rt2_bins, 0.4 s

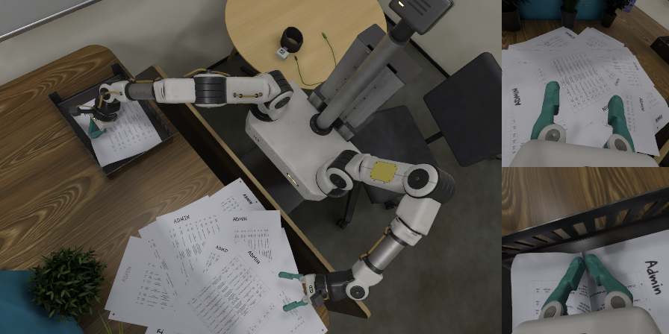R 586 -465 19, 58 -2 -82, -3 -100 0, 1. L 453 311 145, 71 -49 -50, -57 -82 0, 72. Camera 639 105 1046, -36 -14 -92, -74 65 19

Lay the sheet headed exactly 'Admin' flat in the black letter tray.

0 128 128 129 128 129 128 77 128 128 128 128 128 128 0
